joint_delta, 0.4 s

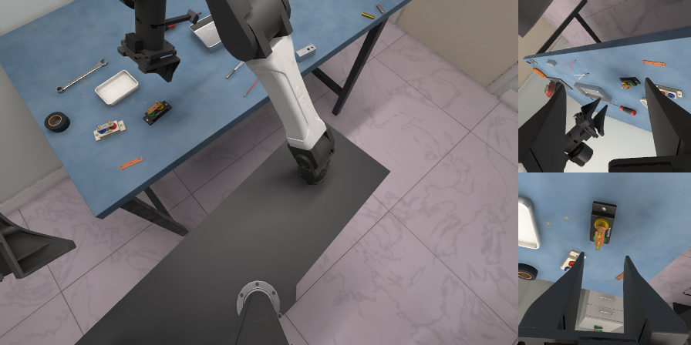R joints 6 35 72 67 66 -87, 500 -220 118, 5 42 -91, -99 -6 -8, 38. L joints 10 -17 119 61 47 -16, 255 157 211, 9 -71 -69, 57 61 -55, 75. Camera -4 -45 644, 25 -26 -93, -72 -69 0

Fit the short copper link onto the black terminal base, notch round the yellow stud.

done
